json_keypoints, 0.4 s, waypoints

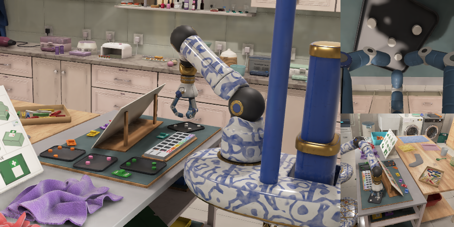R 420 -405 54, -1 2 -100, 86 -50 -2, 23, tips 0 -19 132, 17 10 132, -17 10 133. Base. Camera -312 1440 608, 39 -88 -26, -91 -41 4
{"arm": {"points": [421.1, -407.9, 173.6, 401.2, -394.2, 54.1, 438.5, -416.0, 53.2], "thumb": [0.0, -19.4, 132.1], "index": [17.0, 9.7, 132.0], "middle": [-17.2, 9.8, 132.7]}, "base": [0.0, 0.0, 0.000]}

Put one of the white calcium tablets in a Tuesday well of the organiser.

{"arm": {"points": [423.7, -419.8, 161.4, 404.7, -407.1, 41.7, 441.8, -428.7, 41.2], "thumb": [0.0, -19.0, 132.0], "index": [16.8, 9.5, 132.0], "middle": [-17.1, 9.7, 132.7]}, "base": [-0.1, 0.0, 0.000]}
